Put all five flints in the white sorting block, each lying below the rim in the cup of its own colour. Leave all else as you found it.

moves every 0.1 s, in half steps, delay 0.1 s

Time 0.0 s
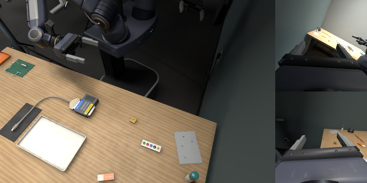C555 R456619379595510470471491405110e391576465 L574627455482507402407467515110e573550537

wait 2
R498498495499502502500
R496496488500504506500
R496494479498506510500
R495490470497508514500
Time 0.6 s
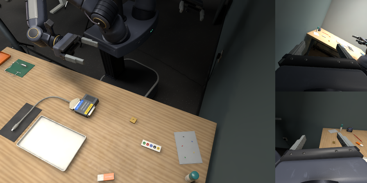C555 R455618377594513468469489406110e392575465 L574627455482507402407467515110e574550537

R492486462495512517500e522460488
R492484456493514521500e529452486
R493480448494514526500e534448481
R495478439493516527500e540448477
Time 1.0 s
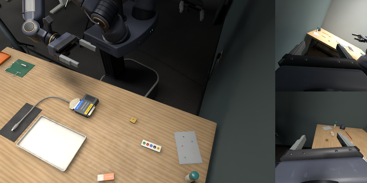C555 R454615368588525459463481409110e396567462 L574627455482507402407467515110e574550537

R497474434490518529500e546446473
R504472428490516530500e552442469
R511470427490516530500e556444463
R518470419487516531500e563444457
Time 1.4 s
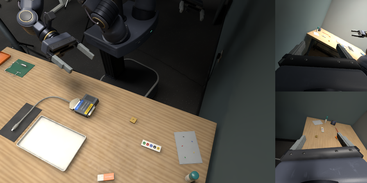C555 R454610353574541447459466416110e406554456 L574627455482507402407467515110e573550537

R529474419487516531500e567448452
R538478418487514531500e571454447
R549484418488512530500e576460441
R560494417489512528500e579466433
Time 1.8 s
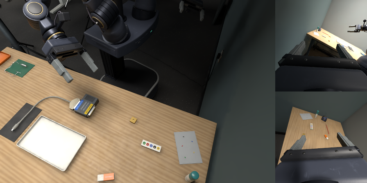C555 R461605334557551436461448424110e421543445 L574627455482507402407467515110e574550537

R568506420491512527500e581474429
R579518424492510525500e583484424
R586528432493510517500
R599538437497512507500
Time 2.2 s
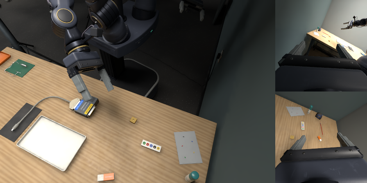C555 R477607316541557429466437430110e440537428 L574627454482507402407467515110e574550537

R613544447501514498500e574514420
R623552460507516488500e565524421
R617564472513520479500e555532423
R614572486518522477500e550538425
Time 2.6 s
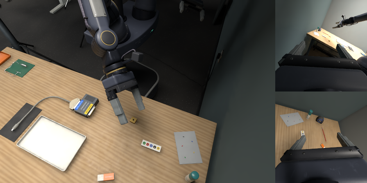C555 R502619305535558427456441432110e456540410 L574627454482507402407467515110e573550537

R600580498522522477500
R591584509524522478500e538546433
R583588519526524478500e530550437
R567586525527524481500e525550443
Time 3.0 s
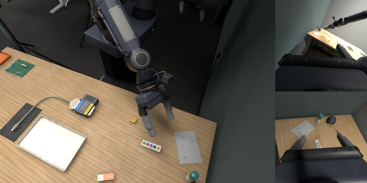C555 R525638305533565432435463433110e467549395 L574627454482507402407467515110e573550537

R558580532528522484500e522548453
R548574537528520485500e517546457
R541566536527518487500e513544462
R534554533523516490500e510538470
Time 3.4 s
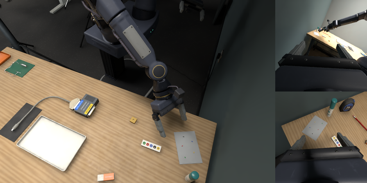C555 R537656312531575441421485440110e472560383 L574627454482507402407467515110e573550538

R526544532521514491500e508534475
R519534527516512493500e504526480
R511524520510508496500
R506512511507504499500
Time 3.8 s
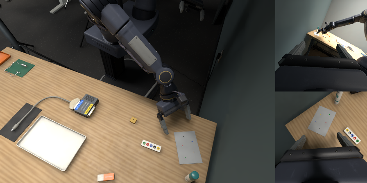C555 R542666318529581449415498448110e473567378 L574627454482507402407467515110e573550538

hold
hold
R499498502
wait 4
R497496503
hold
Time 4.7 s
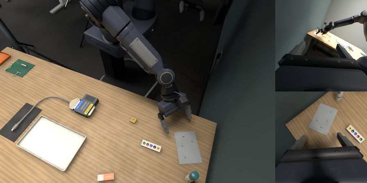C555 R543667318529582451414500448110e474568377 L574627454482507402407467515110e573550537

hold
hold
R506498496499494497460
R512496487499488497460
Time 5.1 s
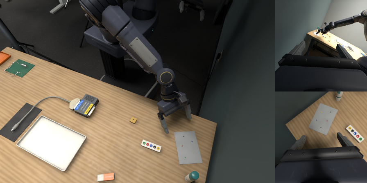C555 R543666319530582451415500448110e474568377 L574627454482507402407467515110e573550537

R519498480498484499460
R528502473498482499500
R533510466499480497460
R536512461499480497460
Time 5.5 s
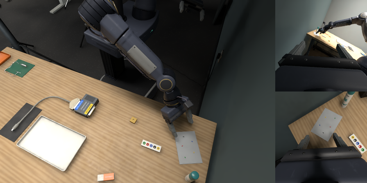C555 R547667314535581454421500439083e472573374 L574627455482507402407467515110e573550537

R534514464498480499460
R533516468496480498460
R525514476497480497473
R518512483499482497500
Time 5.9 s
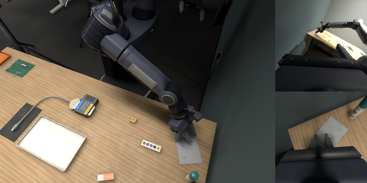C555 R556671305544580460432500426018e471586367 L574627454482507402407467515110e573550537

R508508490498488499500
R504504495498494499500
R501502498
R499504502
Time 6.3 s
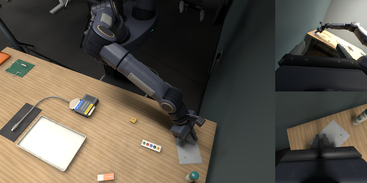C555 R558673303547580463438500421013e470594364 L574627454482507402407467515110e573550537

R499504502
R499502502500498500500
R499500502
hold
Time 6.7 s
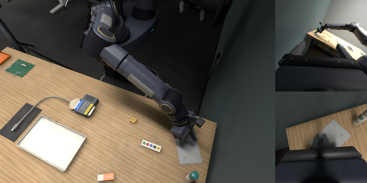C555 R558674303547580463439500421013e470595364 L574627454482507402407467515110e573550537

hold
hold
R499498502500500500487
hold
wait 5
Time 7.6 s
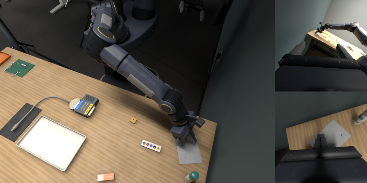C555 R558674303548580463439500421001e470595364 L574627454482507402407467515110e573550537

hold
R495490502500498500500
R488482502500494500500
R470480500498488499500
R450482501500484500500
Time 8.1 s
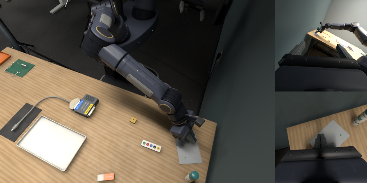C555 R557673303548580464441500420001e468595364 L574627454482507402407467515110e573550537

R428484501500482500500
R414488499501480498500
R408492499501480498500
R408494499500480500500
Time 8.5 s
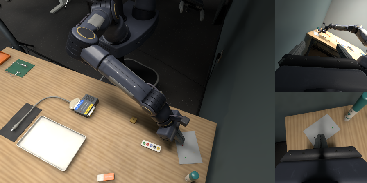C555 R542669303553580471452500412001e452596364 L574627454482507402407467515110e573550537

R413498501500480500500
R420502500500480500500
R439506501500482500500
R456506501500484500500
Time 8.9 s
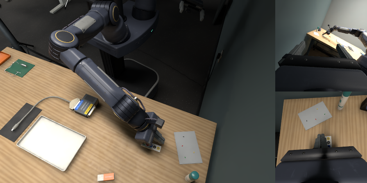C555 R523669302557580479466500406001e436601367 L574627454482507402407467515110e574550537

R475506503500488500500
R486506503500494500500
R495502502500498500500
R497498501
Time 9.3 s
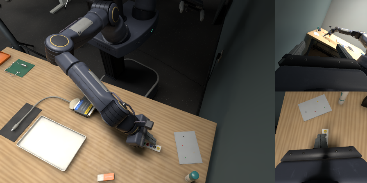C555 R517671303558580484474500403001e431605368 L574627454482507402407467515110e574550537

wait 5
R501496503
hold
hold
hold
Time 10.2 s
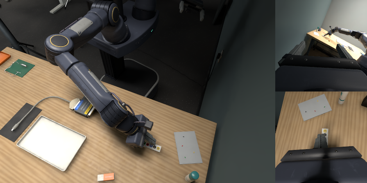C555 R517671302558580484474500403001e431605368 L574627454482507402407467515110e574550537

R497500497
R497502492499498502500
R496502490
R495502491500500500500
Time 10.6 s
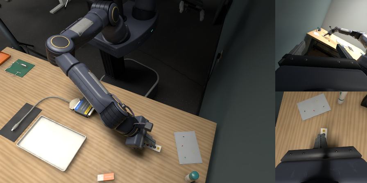C555 R516672301558580485475500403001e432606368 L574627454482507402407467515110e574550537

R498500495
R499500497
hold
hold
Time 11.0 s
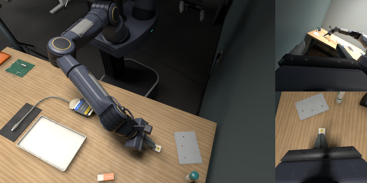C555 R516672300558580485475500403001e433607367 L574627454482507402407467515110e574550537

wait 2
R497496503
hold
R499498502
hold
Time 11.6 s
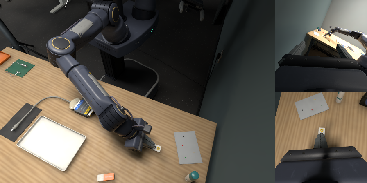C555 R515672300558580485475500403001e432607367 L574627454482507402407467515110e574550537

hold
hold
R499498502500500500512
hold
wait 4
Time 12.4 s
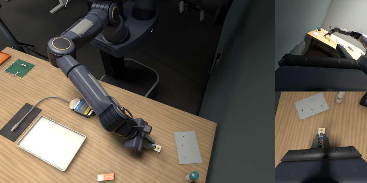C555 R515672300558580485475500403013e433607367 L574627454482507402407467515110e574550537

hold
hold
R505490504
R512482507500502500500
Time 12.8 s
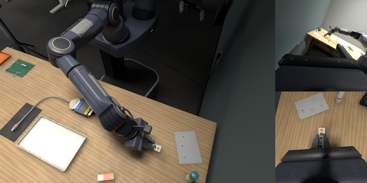C555 R515672300558580485475500403013e433607367 L574627454482507402407467515110e574550537

R532480511
R554486516499502502500
R577492523499504502500
R594498528
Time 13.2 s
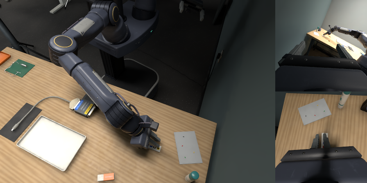C555 R522669301557580484474500404013e436605366 L574627454482507402407467515110e574550537

R593504527500502500500
R587508525500504500500
R570512520 L498498504
R550514516499502502500
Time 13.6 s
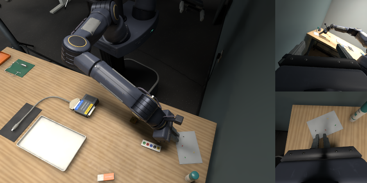C555 R543671307557581483471500404013e449603363 L574627454482507402407467515110e574550537

R527510509
R515506506
R503504503
R501502503
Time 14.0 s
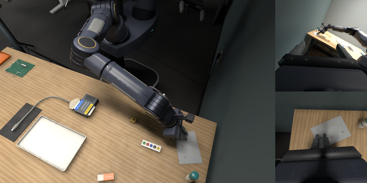C555 R550673309556581482470499405013e456604362 L574627455482507402407467515110e573550538

hold
hold
R499498502
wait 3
R499498502500500500487
hold
hold
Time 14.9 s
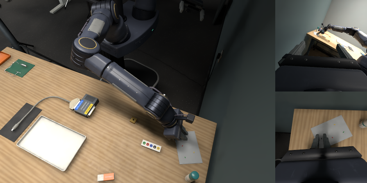C555 R550674309556581482470499405013e456604362 L574627455482507402407467515110e573550538

hold
hold
R497500501
hold
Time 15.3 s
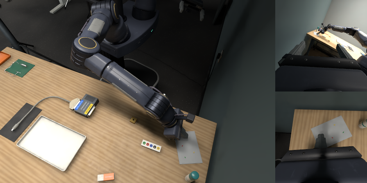C555 R551674309556581482470499405000e456604362 L574627455482507402407467515110e573550538

hold
hold
R499502502500500500513
hold
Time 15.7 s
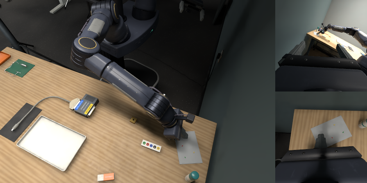C555 R550674309556581482470499405000e456604362 L574627455482507402407467515110e573550538

hold
hold
R499500502
hold
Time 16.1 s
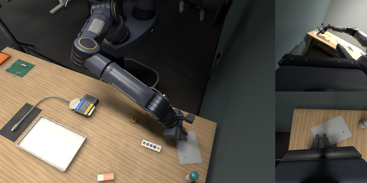C555 R550674309556581482470499405013e456604362 L574627455482507402407467515110e573550538

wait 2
R499498502500514500500
R497498501501526498500
R498496499501530498500
R498496499500528500500
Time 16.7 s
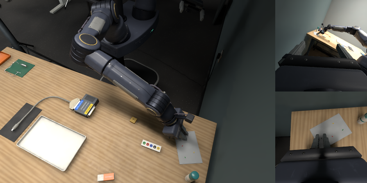C555 R550674309554581477461500408013e456601363 L574627455482507402407467515110e573550538

R499496502499518502500
R499498502
hold
R499500502
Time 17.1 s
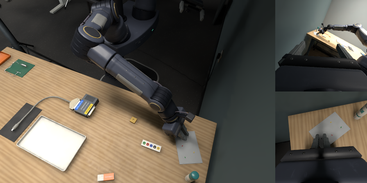C555 R550674308550581470449500414013e460595364 L574627455482507402407467515110e573550538

hold
hold
hold
R499498502500500500487
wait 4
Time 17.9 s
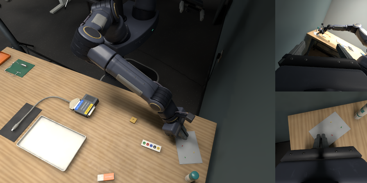C555 R550674308550581470449500414002e460595364 L574627455482507402407467515110e573550538

hold
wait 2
R494490500501504498500
R484482496501510498500
R461476489500518500500e495458513
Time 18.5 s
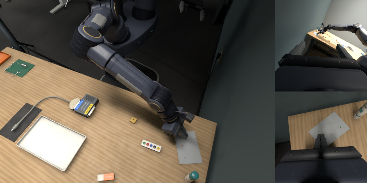C555 R549673308550581469447501415001e459594364 L574627455482507402407467515110e573550538

R437478480499526502500e489450517
R418484473500530500500e475456518
R411492470500530500500
R424498475500528500500
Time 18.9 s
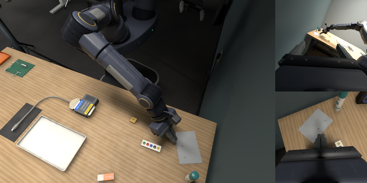C555 R535670303543581460431500428001e456585368 L574627455482507402407467515110e573550538

R443502481500526500500
R466504488500518500500
R483502495500510500500
R492502499500506500500
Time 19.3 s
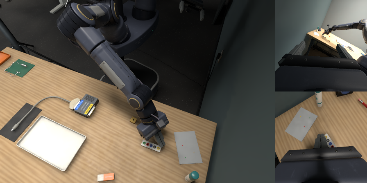C555 R524670299536581453420501440001e454579370 L574627455482507402407467515110e573550538

R497498501
hold
hold
R492500499
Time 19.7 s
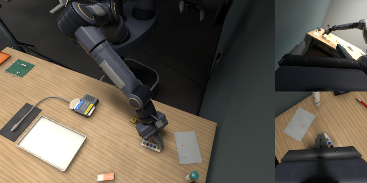C555 R523670299535581453419501441001e455579370 L574627455482507402407467515110e573550538

R482502497
R476504495
R478504495
R486504497
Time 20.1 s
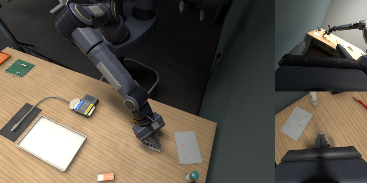C555 R520671298535581453419501441001e453580370 L574627455482507402407467515110e573550538

R492502499
R497500501
R499500502
hold
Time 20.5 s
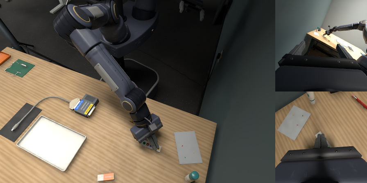C555 R518672297535581453419501441001e451580370 L574627455482507402407467515110e573550538

hold
hold
R499498502497500501512
hold
R499498502500500500500
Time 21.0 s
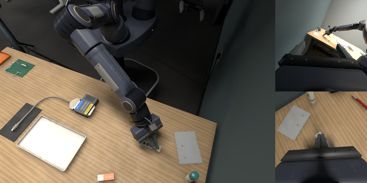C555 R518672297535581452419500441001e452580370 L574627455482507402407467515110e573550538

hold
hold
hold
hold
